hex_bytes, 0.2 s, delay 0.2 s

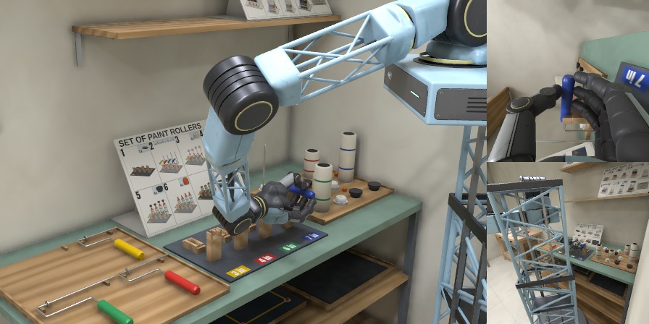R 178 617 1573, 70 7 71, -3 100 -6, 18, tips 0 -21 175, 30 18 177, 0 20 178, -30 19 177. Base. Camera 750, 0 32 95, 100 -1 0

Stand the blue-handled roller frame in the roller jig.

800800800800800800E028007A281D80083380D80084280E800837810800800800
